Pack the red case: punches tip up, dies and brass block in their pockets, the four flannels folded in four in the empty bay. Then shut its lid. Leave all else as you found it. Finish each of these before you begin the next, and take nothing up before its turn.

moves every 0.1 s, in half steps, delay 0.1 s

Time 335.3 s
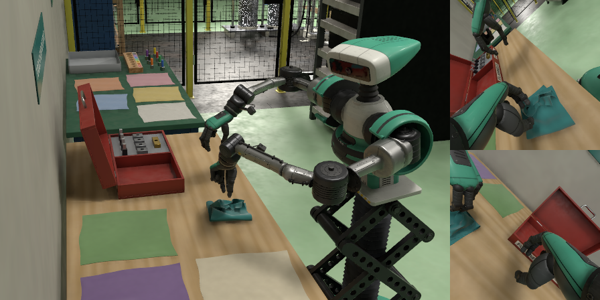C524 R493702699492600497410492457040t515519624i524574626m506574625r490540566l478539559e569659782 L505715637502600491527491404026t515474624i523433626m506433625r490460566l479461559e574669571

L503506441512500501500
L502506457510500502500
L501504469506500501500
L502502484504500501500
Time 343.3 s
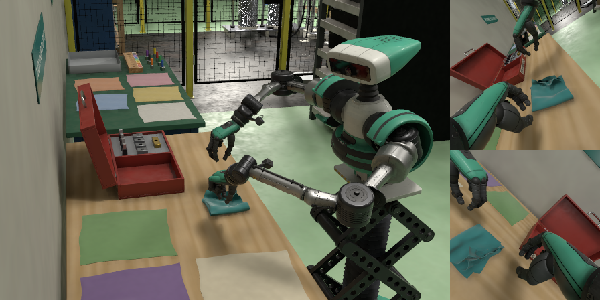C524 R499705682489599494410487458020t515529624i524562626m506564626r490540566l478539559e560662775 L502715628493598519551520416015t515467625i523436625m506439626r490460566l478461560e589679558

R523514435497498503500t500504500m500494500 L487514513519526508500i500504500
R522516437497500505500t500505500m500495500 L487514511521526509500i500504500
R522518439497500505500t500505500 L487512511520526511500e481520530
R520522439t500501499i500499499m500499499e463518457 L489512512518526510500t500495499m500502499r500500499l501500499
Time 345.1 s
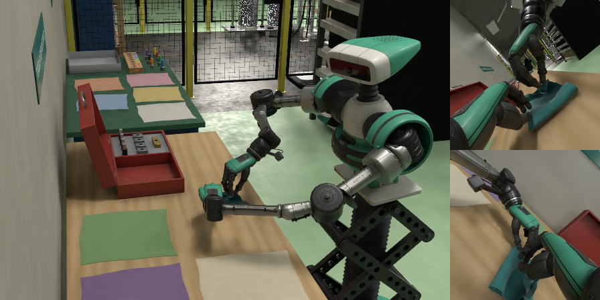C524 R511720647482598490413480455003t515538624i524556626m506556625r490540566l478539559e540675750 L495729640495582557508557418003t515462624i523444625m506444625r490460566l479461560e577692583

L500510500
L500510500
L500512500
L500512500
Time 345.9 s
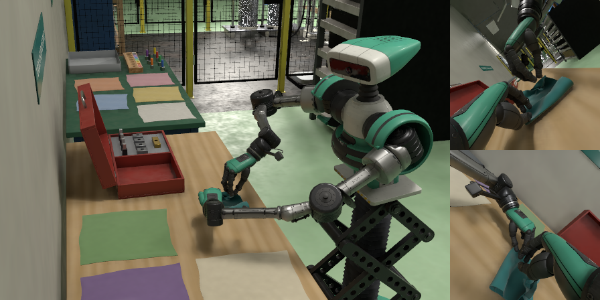C524 R511720647482598490413480455003t515538624i524556626m506556625r490540566l478539559e540675750 L495733640495582557508557418003t515462624i523444625m506444625r490460566l479461560e576693585

L500510498
L500508500
L500498502t500504501
Lt500505501
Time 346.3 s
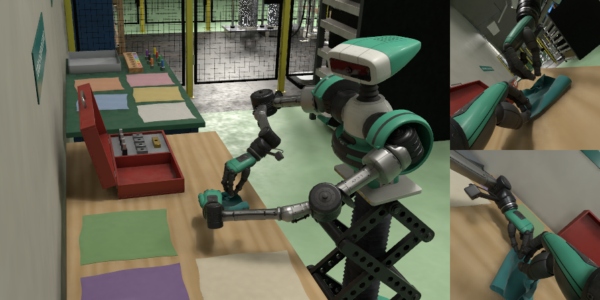C524 R511720647482598490413480455003t515538624i524556626m506556625r490540566l478539559e540675750 L495734639495582558507558419000t515458623i523444625m506444625r490460566l479461560e576693586

Lt500506501
Lt499505501
hold
Lt499505502
hold
L500504500
Lt499505501
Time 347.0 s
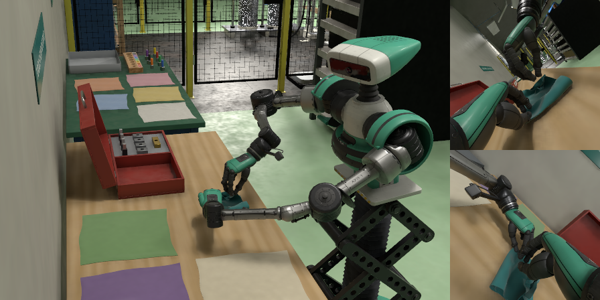C524 R511720647482598490413480455003t515538624i524556626m506556625r490540566l478539559e540675750 L494734640495582558507558419002t515461624i523444625m506444625r490460566l479461560e576693585

Lt499506501
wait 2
R500506500 L500504500t499507502
R498512500
R498522500500500498500
R496526499 Lt499508502
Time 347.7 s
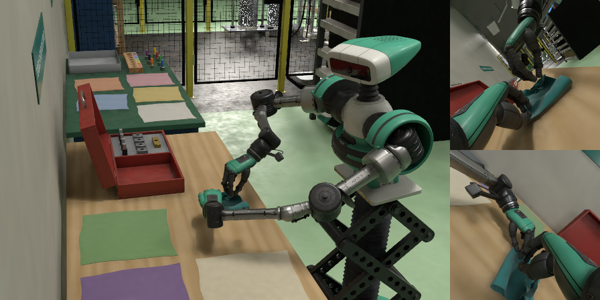C524 R511721647482598490413480455003t515538624i524556626m506556625r490540566l478539559e541675750 L495734640495582558507558419002t515461624i523444625m506444625r490460566l479461560e576693586

R498530500502500498500
R498532502503500497500
R497530503 Lt499509501
R497528505501500494500
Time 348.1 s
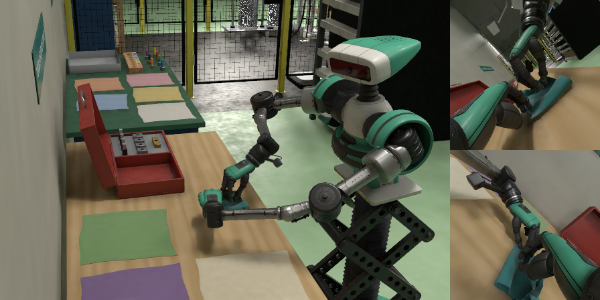C524 R511726647483598492413481455003t515538624i524556626m506556625r490540566l478539559e541677749 L494734640495582558507558419002t515461624i523444625m506444625r490460566l479461560e576693586

R498526510504500493500
R501524515506500491500 Lt499509502
R503516521504500491500 L500506498
R504510526504500493500
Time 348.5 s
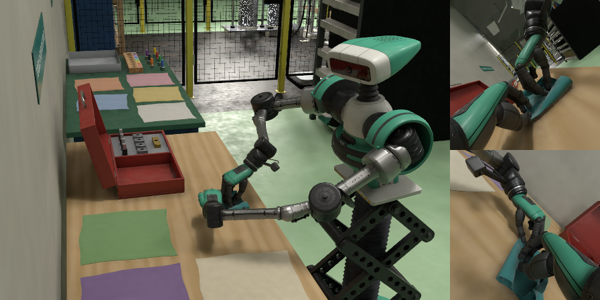C524 R510732649488599494412487454003t515538624i524556626m506556625r490540566l478539559e541678750 L494734640495582558507558419003t515462624i523444625m506444625r490460566l479461560e576693586

R505504530
R508502528503498497500
R507500530 Lt498509503
R507500530501498496500
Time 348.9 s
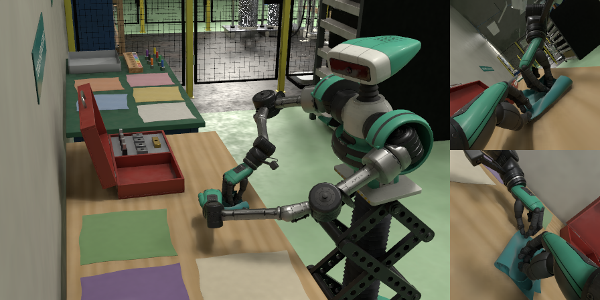C524 R512734655492600496412491454003t515538624i524556626m506556625r490540566l478539559e544677754 L494734640495582558507558419003t515462624i523444625m506444625r490460566l479461560e576693586

R507500530501498496500 Lt499510503
R505500530
R504500530502498498500t499499500 Lt499511502
R504502530 L500506500
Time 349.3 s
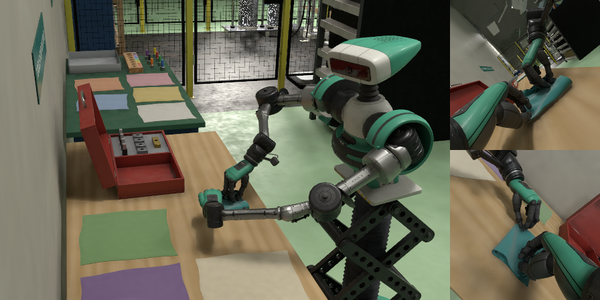C524 R513733661494600496412493452002t515539624i524556626m506556625r490540566l478539559e547675760 L495733640495581558507558419002t515461625i523444625m506444625r490460566l479461560e576693586

R506500528500498498500
R505502530500498498500
R505502532t500498501 L500506498
R505500530500498500500t500499500
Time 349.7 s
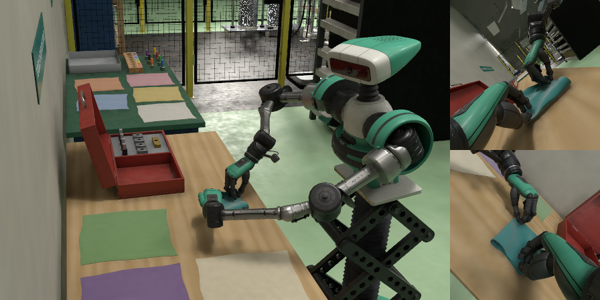C524 R514734667495600497413494451003t515538624i524556626m506556625r490540566l478539559e551673765 L495733640495581558507558419003t515462625i523444625m506444625r490460566l479461560e576693586

R504498530500498500500 Lt498511501
R504498530500496498500
R504492528i500499499
R503484523
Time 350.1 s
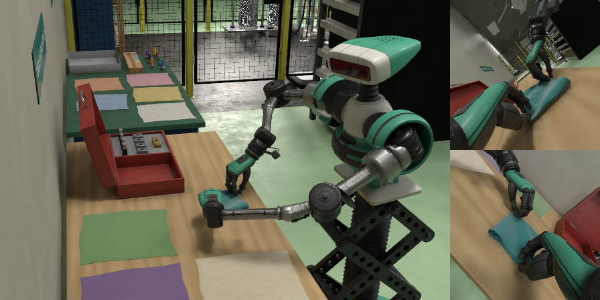C524 R515734672495600497414494450004t515537624i524556626m506556625r490540566l478539559e555671771 L495733640495581558507558419003t515462624i523444625m506444625r490460566l479461560e576693586

R500482516
R500486510i500501500
R499492504
Lt499510503
